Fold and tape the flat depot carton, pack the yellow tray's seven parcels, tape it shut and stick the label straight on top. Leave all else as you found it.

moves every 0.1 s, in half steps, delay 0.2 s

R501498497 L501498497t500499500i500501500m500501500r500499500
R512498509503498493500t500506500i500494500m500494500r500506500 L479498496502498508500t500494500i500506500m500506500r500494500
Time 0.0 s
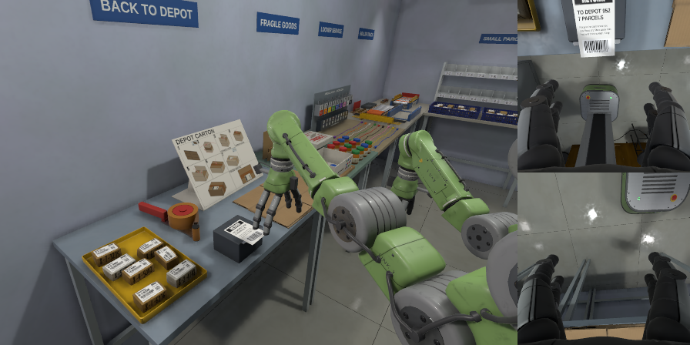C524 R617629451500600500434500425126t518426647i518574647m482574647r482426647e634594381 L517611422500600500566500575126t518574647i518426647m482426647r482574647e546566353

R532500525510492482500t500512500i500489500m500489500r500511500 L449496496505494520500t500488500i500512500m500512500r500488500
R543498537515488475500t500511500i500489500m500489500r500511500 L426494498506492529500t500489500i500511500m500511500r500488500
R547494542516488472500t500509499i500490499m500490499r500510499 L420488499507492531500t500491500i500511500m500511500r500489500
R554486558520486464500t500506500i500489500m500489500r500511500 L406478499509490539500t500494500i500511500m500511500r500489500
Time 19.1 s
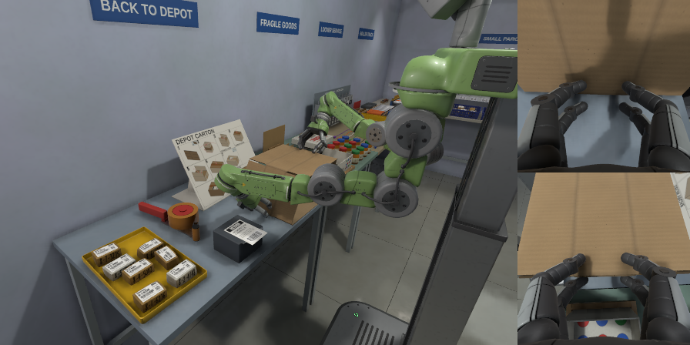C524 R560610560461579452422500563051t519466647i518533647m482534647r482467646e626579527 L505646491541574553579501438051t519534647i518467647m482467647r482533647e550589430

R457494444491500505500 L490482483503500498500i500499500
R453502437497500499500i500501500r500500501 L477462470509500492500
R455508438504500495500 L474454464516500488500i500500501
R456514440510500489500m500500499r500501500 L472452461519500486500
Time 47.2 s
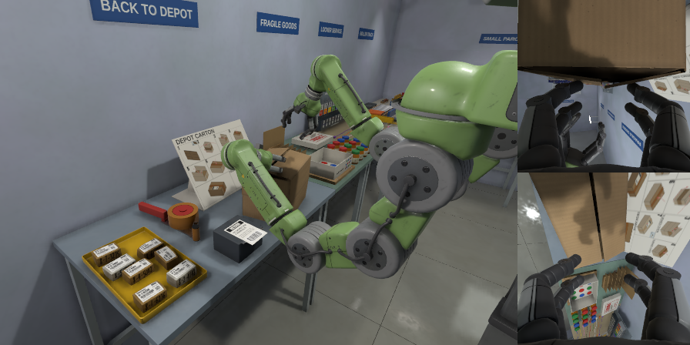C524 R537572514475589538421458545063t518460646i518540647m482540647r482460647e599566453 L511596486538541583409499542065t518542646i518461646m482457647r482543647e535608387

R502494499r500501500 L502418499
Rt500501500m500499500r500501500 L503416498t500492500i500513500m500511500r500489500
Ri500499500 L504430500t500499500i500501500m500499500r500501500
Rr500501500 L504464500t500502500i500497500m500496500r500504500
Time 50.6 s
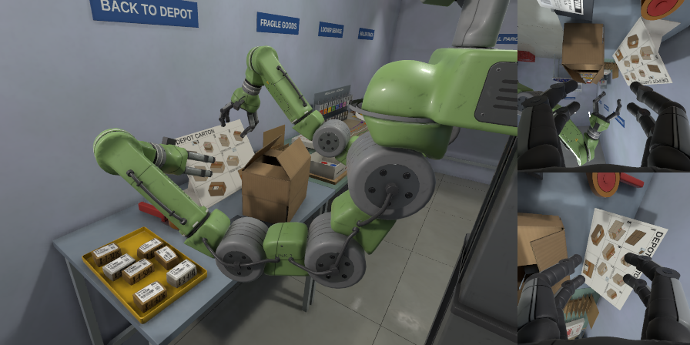C524 R475568495465589530412458522061t518461646i518538647m482539647r482462647e556563454 L455576428537542583409500541076t519546647i518454647m482454647r482546647e496593364

B540523572
B537520566
B532518559
B527515549
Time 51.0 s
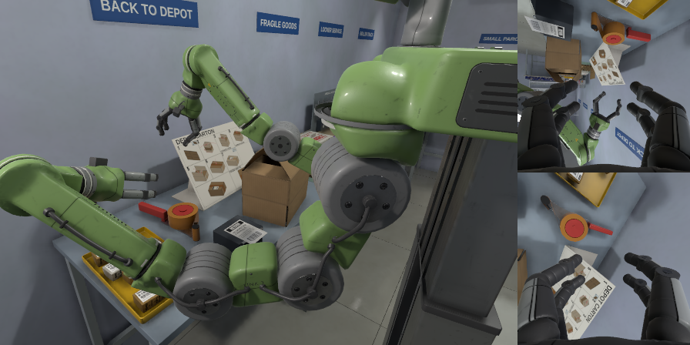C524 R432568467460589521409458502061t518461646i518538647m482539647r482462647e519563445 L427576397518542589402500520076t519546647i518454647m482454647r482546647e481593344

B521511537
B514507525
B507503512
hold
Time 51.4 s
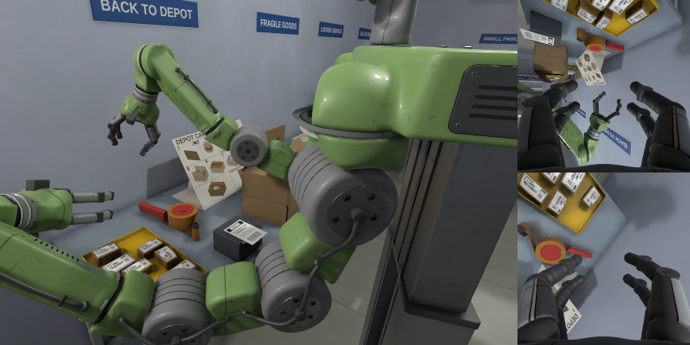C524 R409568445457589516410458489061t518461646i518538647m482539647r482462647e497563434 L414576375506542591400500507076t519546647i518454647m482454647r482546647e474593329

hold
hold
hold
hold
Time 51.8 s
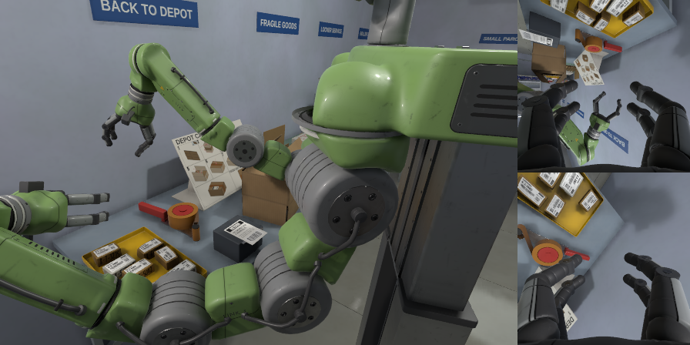C524 R408568445457589515410458489061t518461646i518538647m482539647r482462647e494563433 L414575374505542591400500506076t519546647i518454647m482454647r482546647e473593327

hold
hold
hold
R506514513503492493500
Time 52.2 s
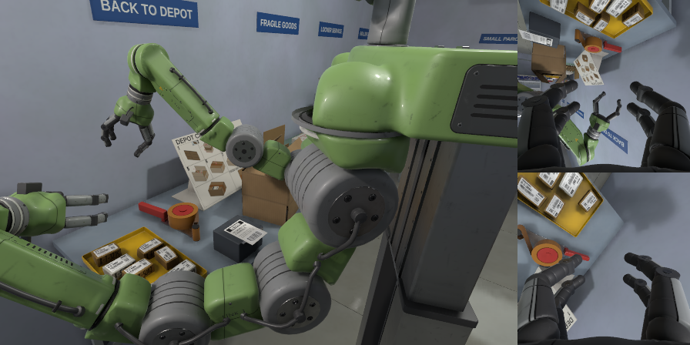C524 R407568444457589515410458488061t518461646i518538647m482539647r482462647e494563433 L413576374505542591400500506076t519546647i518454647m482454647r482546647e473593327

R506534525506482487500
R507554538508472483500
R508568544510464478500
R510574550511460475500
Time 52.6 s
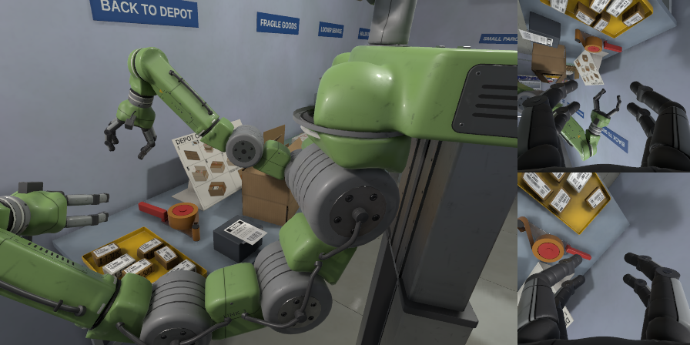C524 R408573447461591514409464479061t518461646i518538647m482539647r482462647e493563434 L413576374505542591400500506076t519546647i518454647m482454647r482546647e473593327

R509576553508458474500
R509576553506458475500
R511576552504458476500
R511576552501458478500
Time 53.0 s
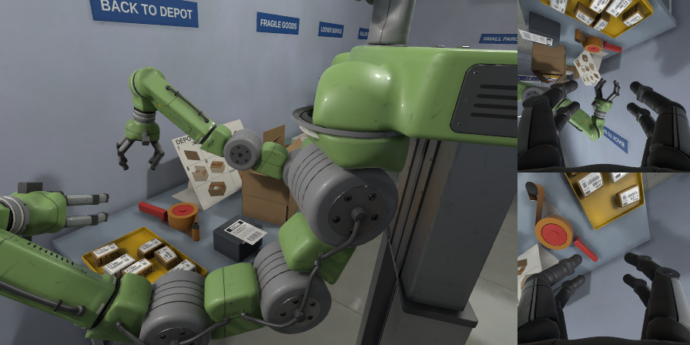C524 R410589458475596511415483451061t518461646i518538647m482539647r482462647e492568440 L413576374505542591400500506076t519546647i518454647m482454647r482546647e473593327

R511578552499458479500e479526534 Le498498501
R509578553496456479500
R508578551495458480500
R508582544495464484500
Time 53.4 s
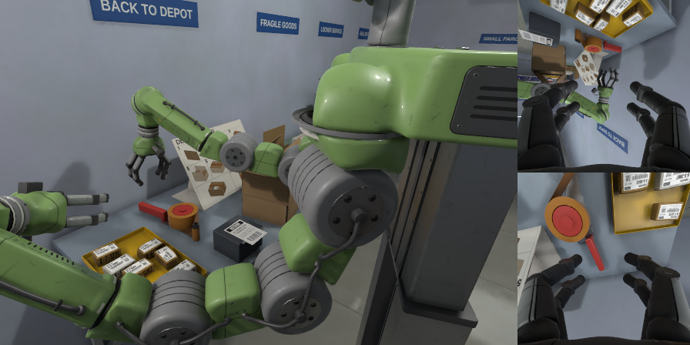C524 R412607469489599505433496426061t518461646i518538647m482539647r482462647e489573447 L413576374505542591400500506076t519546647i518454647m482454647r482546647e473593327

R509588534495470489500
R507580519499482494500
R504562507
R503534501501500502500
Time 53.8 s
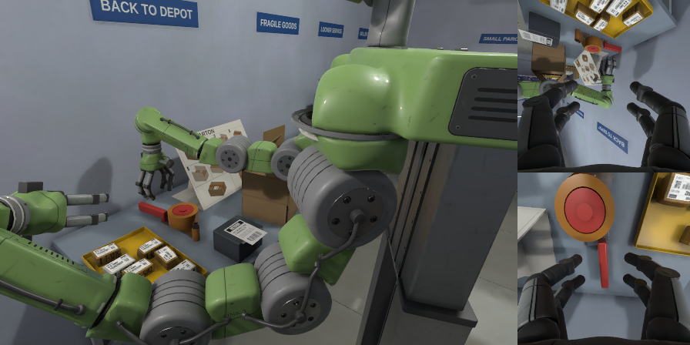C524 R413625478500600499453500412061t518461646i518538647m482539647r482462647e485577454 L413576374505542591400500506076t519546647i518454647m482454647r482546647e473593327

hold
hold
hold
hold
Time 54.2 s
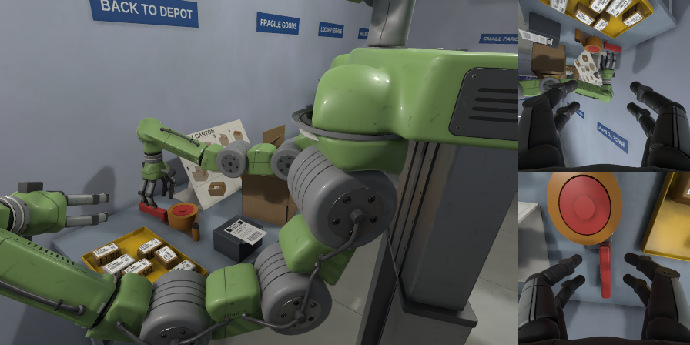C524 R413631478500600500454500411061t518461646i518538647m482539647r482462647e486581454 L413576374505542591400500506076t519546647i518454647m482454647r482546647e473593327

hold
R503496498
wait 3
R502526499t500505501i500494500m500494500r500506500
R499550498500498500500t500511501i500489500m500489500r500511500
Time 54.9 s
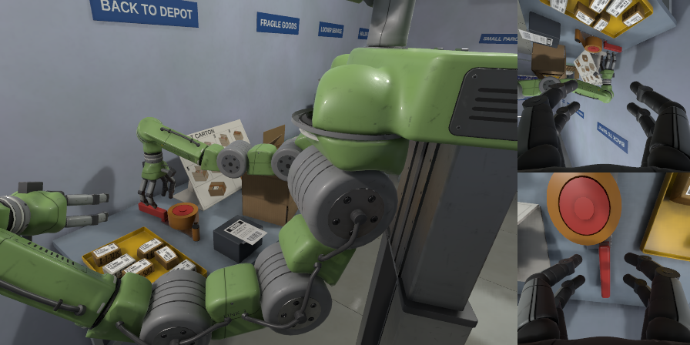C524 R413631478500600500454500411061t518461646i518538647m482539647r482462647e486581454 L413576374505542591400500506076t519546647i518454647m482454647r482546647e473593327

R499556498t500512500i500488500m500488500r500512500
R502546499t500513500i500487500m500488500r500512500
R504536500t500513500i500487500m500488500r500512500
R504524500t500513500i500487500m500488500r500512500e502498499
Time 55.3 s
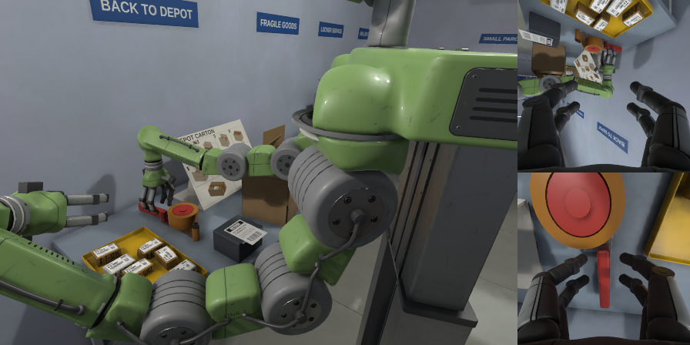C524 R413639477500600500455500411042t518471647i518529647m482530647r482470647e486583454 L413576374505542591400500506076t519546647i518454647m482454647r482546647e473593327

R503510501t500506500i500492500m500488500r500512500e502492499
Rt500501500i500499500m500494500r500506500e500496500
Rt500508497i500489496m500491497r500508497
Rt500520491i500473487m500476488r500524488
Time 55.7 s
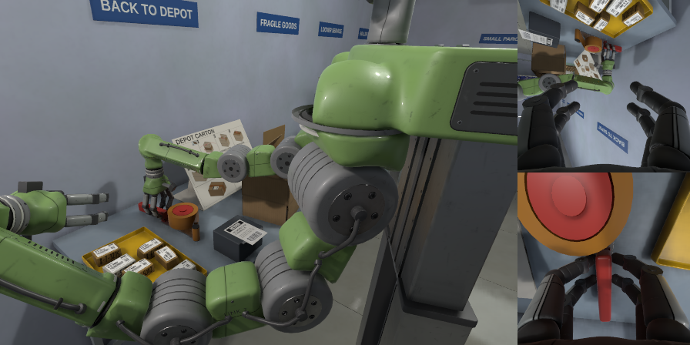C524 R413645477500600500454500411019t518483648i518518648m482518647r482483647e486584453 L413575374505542591400500506076t519546647i518454647m482454647r482546647e473592327

Rt500529484i500461477m500463477r500537477
Rt500529484i500461476m500463477r500537477
Rt500529484i500460476m500462477r500537477
Rt500530483i500459474m500460475r500539475
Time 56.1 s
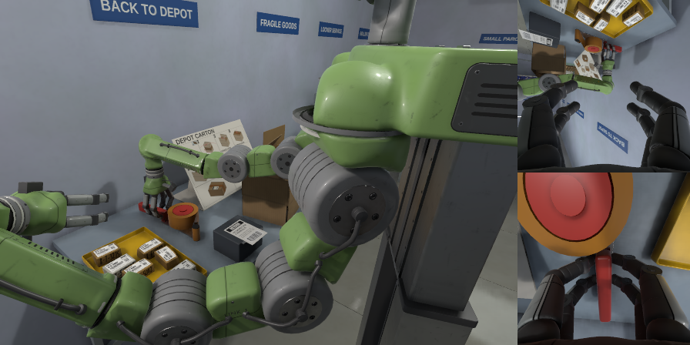C524 R413645478500600500455500411016t518484647i518516647m482516647r482484646e486584453 L413576374505542591400500506076t519546647i518454647m482454647r482546647e473592327

Rt500531483i500458473m500459474
hold
R503494498r500540474 L504498502
R503470498 L510496508500498500500
R503438501 L518492517500494500500
R503404501500500504500 L523490523497492499500
R504382500500500504500 L527490526497492499500
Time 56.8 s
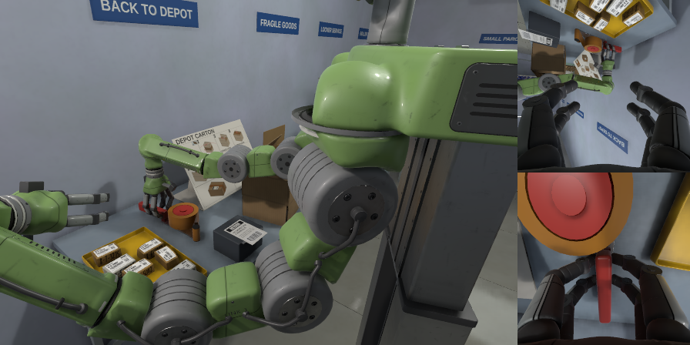C524 R413644477501600500455500411015t518485646i518516647m482516646r482485646e487584453 L413576375505542591400500505076t519546647i518454647m482454647r482546647e474593327

R504374500501502506500 L532488530498490501500
R503372501502502508500t500530483i500458474m500461475r500539475 L535488535500488500500
R503372501502500511500 L536486539500486500500
R502368499503500512500 L536486539500486500500
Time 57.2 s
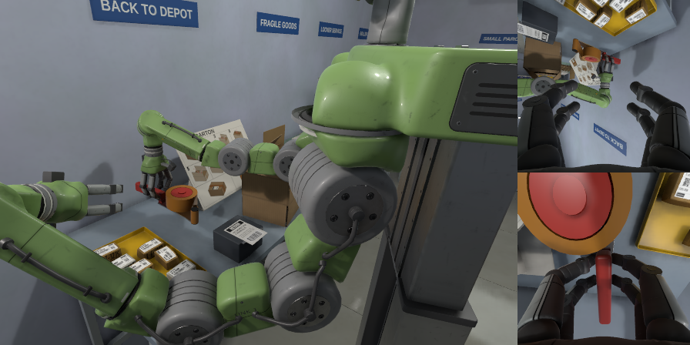C524 R413622477496600501454499411015t518485647i518516647m482516646r482485646e487577453 L418574380499544590400500498076t519546647i518454647m482454647r482546647e478596330

R503370498503500512500 L536488539500488500500
R503370498505500511500e505412497 L536488537501488502500e512506512
R504372500505500511500e508408498 L530490531503488501500e524512516
R503372498506500513500e505416497 L524492525503490501500e517508508
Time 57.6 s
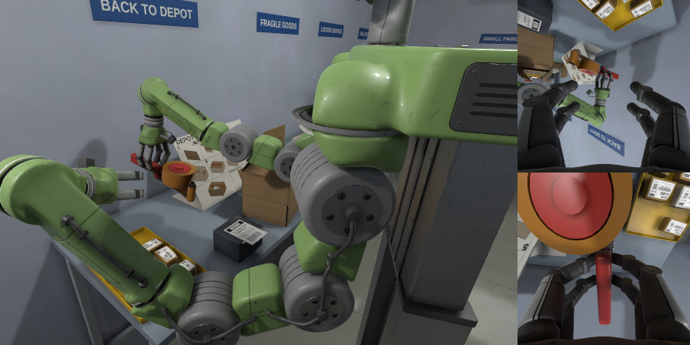C524 R413596477486599503454496411015t518485647i518516647m482516646r482485646e489566453 L425571389490544589401501488076t519546647i518454647m482454647r482546647e484600334

R505378497506500513500e499456498 L521494520503492501500e516508511
R505386497505500511500 L518494515501494502500
R503406501502500508500 L511494510
R503430501503500505500e508436498 Le497500502
